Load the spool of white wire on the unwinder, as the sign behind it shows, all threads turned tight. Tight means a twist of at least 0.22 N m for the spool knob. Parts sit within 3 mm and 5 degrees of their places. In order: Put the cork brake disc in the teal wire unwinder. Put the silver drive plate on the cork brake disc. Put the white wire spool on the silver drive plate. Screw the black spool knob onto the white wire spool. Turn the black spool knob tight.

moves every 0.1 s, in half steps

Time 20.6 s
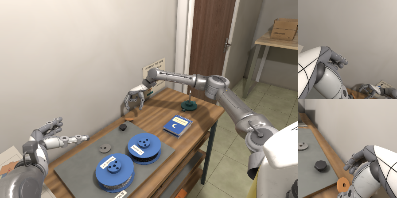C533 R467658475490593466401490502058t513514634i526588636m507588636r489543571e574616452 L435590354552526581584500446103t509510633i525388635m507387635r489387631e446631232

R459532497495484496500t499491500i500508500m500508500
R470528498
R484522498
R497510497
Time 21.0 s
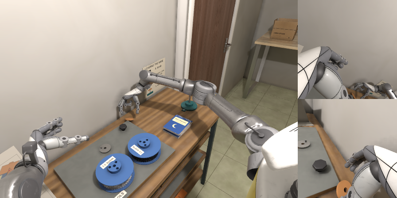C533 R460665474494592462400492495075t511506634i526596636m507596636r489543571e561620449 L434590354552526581584500446103t509510633i525388635m507387635r489387631e446631232

hold
hold
hold
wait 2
R499496496
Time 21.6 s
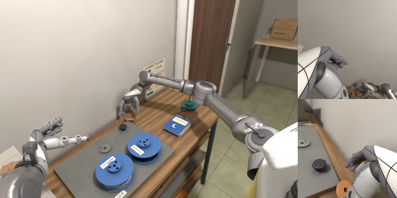C533 R460666474494593463400492495075t511505634i526596636m507596636r489543571e561621449 L435590354552526581584500446103t509510633i525388635m507387635r489387631e446631232

hold
hold
R501500496t500498500i500502500
R500510500499498502500t500501500i500498500m500498500
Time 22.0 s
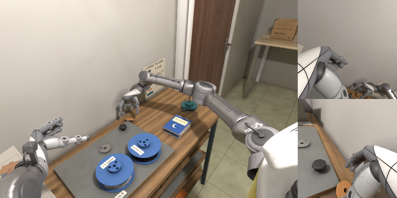C533 R460666474494593463400492495076t511505634i526596636m507596636r489543571e561621448 L435590354552526581584500446103t509510633i525388635m507387635r489387631e446631232

R497524503498498501500t500500499i500501500m500499500
R495540505t500505500i499498500m500497500r500500498
R493548502498500499500t500500499i500500499r501500500
R496542499t500502500i500498500m500497500r500500501
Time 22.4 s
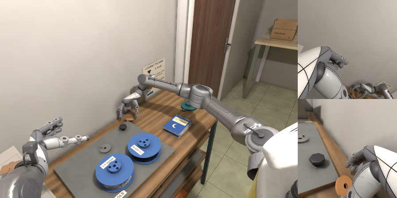C533 R459674476494592461401491494071t511507634i525595636m507593636r489543570e556625447 L435590354552526581584500446103t509510633i525388635m507387635r489387631e446631232

R501528498t501503500i500497500r500500501
R503512497i500499500
Rt500508500i500497500m500496499r500500498
Rt500501500i500499500m500499500r500500499
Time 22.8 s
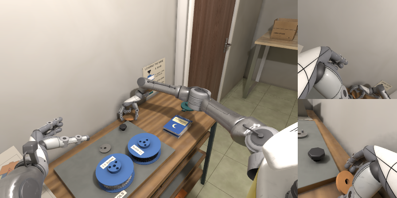C533 R458678476494592461401491494065t512511634i526593636m507591635r489543571e555627446 L435590354552526581584500446103t509510633i525388635m507387635r489387631e446631232

Rt500502500m500498500
Rt500498500i500498500m500501500r500500501
Rt500501500i500499500m500498500
Rt501504500i500496500m500495500
Ri500496500
Rt501504500i500496500m500495500
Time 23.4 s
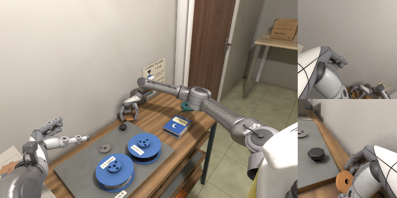C533 R458678476494592461401491494056t513515634i526588636m507586635r489543571e555627446 L435590354552526581584500446103t509510633i525388635m507387635r489387631e446631232

Rt501504500i500495500m500495500
Rt501504500i500495500m500495500
Rt501504500i500495500m500495500
Rt500499500i500494500m500500499
